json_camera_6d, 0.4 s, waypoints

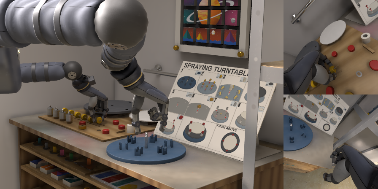R 22 88 1209, -1 98 19, 90 -7 43, 36, tips 15 12 124, 15 81 125, 6 44 74, -10 40 66, -21 39 60. L -170 94 1798, -1 98 18, -77 10 -63, 10, tips 15 -30 124, 16 -66 125, 6 -43 70, -10 -40 62, -21 -40 56. Base. Camera 461, 1 -98 -18
{"right": {"position": [0.022, 0.088, 1.209], "rotation": [-0.440, -0.174, 0.881, 0.898, -0.073, 0.434], "gripper": 0.036, "thumb": [0.015, 0.012, 0.124], "index": [0.015, 0.081, 0.125], "middle": [0.006, 0.044, 0.074], "ring": [-0.010, 0.040, 0.066], "little": [-0.021, 0.039, 0.060]}, "left": {"position": [-0.170, 0.094, 1.798], "rotation": [0.638, 0.148, -0.756, -0.770, 0.105, -0.629], "gripper": 0.010, "thumb": [0.015, -0.030, 0.124], "index": [0.016, -0.066, 0.125], "middle": [0.006, -0.043, 0.070], "ring": [-0.010, -0.040, 0.062], "little": [-0.021, -0.040, 0.056]}, "base": [0.000, 0.000, 0.000]}

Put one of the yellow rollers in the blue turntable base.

{"right": {"position": [0.023, 0.088, 1.210], "rotation": [-0.440, -0.174, 0.881, 0.898, -0.073, 0.434], "gripper": 0.036, "thumb": [0.015, 0.012, 0.124], "index": [0.015, 0.082, 0.125], "middle": [0.006, 0.044, 0.074], "ring": [-0.010, 0.040, 0.066], "little": [-0.021, 0.039, 0.060]}, "left": {"position": [-0.149, 0.041, 1.758], "rotation": [0.645, 0.148, -0.749, -0.764, 0.110, -0.636], "gripper": 0.000, "thumb": [0.016, -0.041, 0.122], "index": [0.017, -0.056, 0.123], "middle": [0.006, -0.044, 0.065], "ring": [-0.010, -0.041, 0.057], "little": [-0.021, -0.039, 0.053]}, "base": [0.000, 0.000, 0.000]}
